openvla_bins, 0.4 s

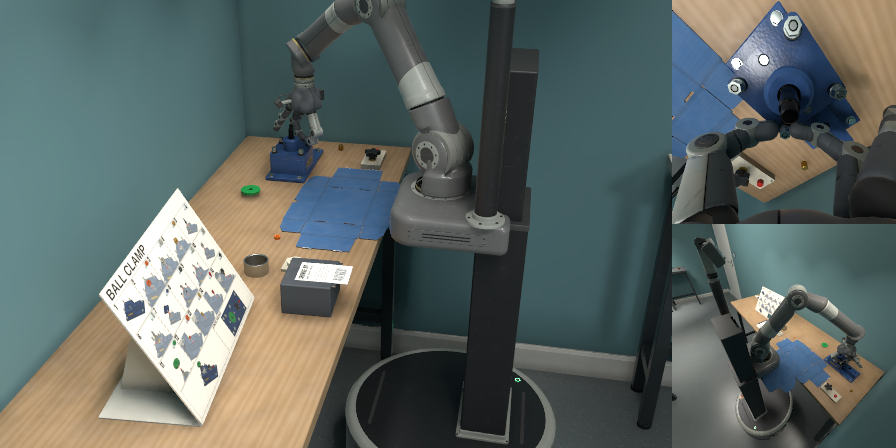R -92 -250 2397, 1 89 46, -54 -38 75, 12, tips 0 -19 158, 30 125 157, 0 17 160, -30 125 157. Base. Camera 953, -1 -89 -45

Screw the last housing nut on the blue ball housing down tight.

131 126 131 128 128 128 21 128 127 128 128 128 128 128 128 128 128 128 128 128 128 128
